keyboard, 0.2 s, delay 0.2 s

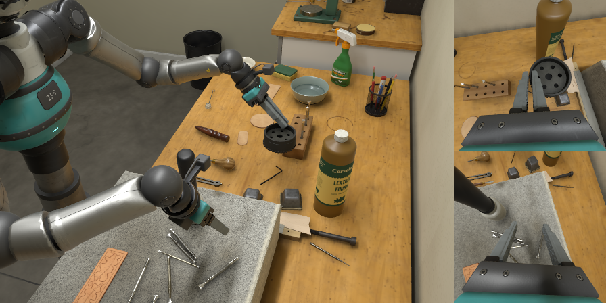R -52 685 583, 31 87 39, 78 0 -63, 55. L 140 710 970, 64 72 -26, -36 -1 -93, 7. Camera 929, -2 64 77, 100 3 0

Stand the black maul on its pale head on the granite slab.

R> a24 r27 w15 i1 q5 l1 z21 L> d16 f39 w7 q5 x7
